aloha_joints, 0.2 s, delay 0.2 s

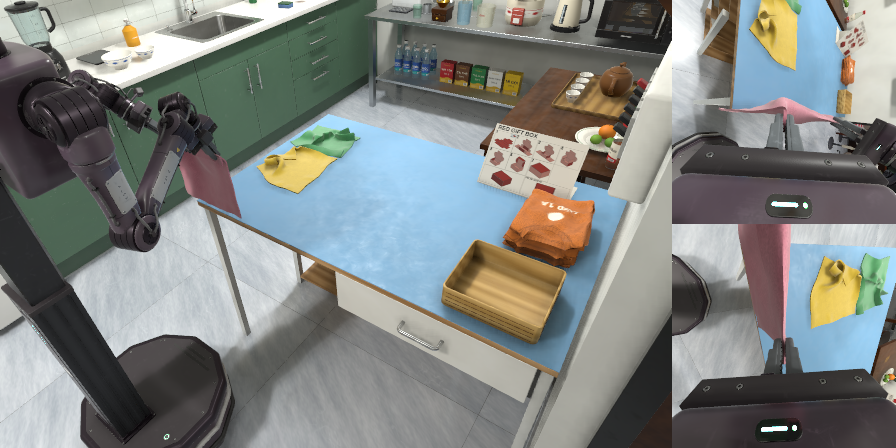R joints 0 3 -19 124 -24 -101 -48, 455 -96 1055, 41 1 -91, 91 1 41, 4. L joints -1 42 -3 121 -67 -16 117, 453 136 1062, 42 -64 -65, 1 -71 70, 3. Torso joints 872. Base. Camera -254 -1147 1739, 59 50 -63, 60 -80 -6
[-0.011, 0.741, -0.051, 2.116, -1.165, -0.286, 2.043, 0.03, -0.004, 0.054, -0.325, 2.167, -0.423, -1.755, -0.841, 0.04, 0.872, 0.000, 0.000, 0.000]

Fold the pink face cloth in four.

[-0.134, 0.749, -0.005, 2.181, -1.127, -0.289, 2.014, 0.00, -0.079, 0.120, -0.361, 2.231, -0.430, -1.732, -0.783, 0.00, 0.872, 0.000, 0.000, 0.000]
